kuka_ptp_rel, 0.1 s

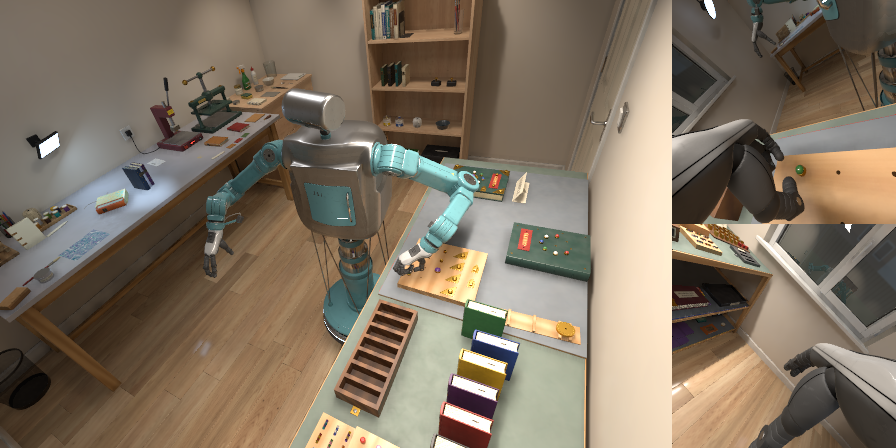R joints 25 54 -12 124 43 -86 34, 464 -326 129, 0 0 -100, 100 0 0, 96, tips 15 -12 123, 21 106 124, 4 106 125. L joints -34 48 33 129 86 -72 -50, 278 347 49, 2 -3 -100, -54 84 -3, 16, tips 17 -25 106, 17 -69 108, 6 -44 74. Torso joints 329. Base. Camera 1103 554 1014, -67 -38 -63, -37 92 -15

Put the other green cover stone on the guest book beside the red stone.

L: GRIP(15.9)
